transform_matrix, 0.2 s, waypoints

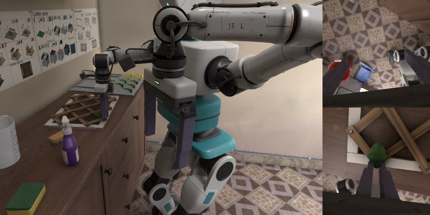R 332 -239 38, 1 0 -100, -52 -85 0, 14. L 363 347 238, 0 0 -100, 0 -100 0, 128. Base. Camera 592 710 529, -47 -78 -42, -87 50 4
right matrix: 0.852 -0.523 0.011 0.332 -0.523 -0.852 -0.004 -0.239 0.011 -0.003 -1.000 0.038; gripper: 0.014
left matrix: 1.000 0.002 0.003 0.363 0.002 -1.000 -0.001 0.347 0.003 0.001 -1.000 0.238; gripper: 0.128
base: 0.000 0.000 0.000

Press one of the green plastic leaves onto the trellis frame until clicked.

right matrix: 0.853 -0.522 0.000 0.332 -0.522 -0.853 0.002 -0.239 -0.001 -0.002 -1.000 0.027; gripper: 0.000
left matrix: 1.000 0.002 0.001 0.364 0.002 -1.000 0.000 0.347 0.001 0.000 -1.000 0.238
